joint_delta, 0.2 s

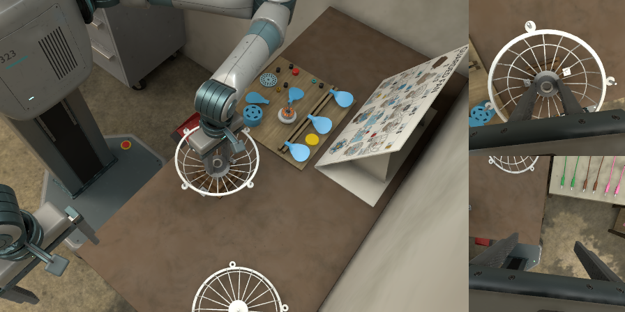R joints 102 52 -82 118 -75 102 -112, 508 -269 237, 0 0 -100, 0 -100 0, 128. L joints 86 37 -87 117 87 -92 -108, 529 143 83, 0 0 -100, -14 -99 0, 46. Torso joints 658. Base. Camera 841 -210 952, -29 40 -87, 78 63 3

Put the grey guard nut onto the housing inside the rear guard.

L500500500495507500126491 B500500500
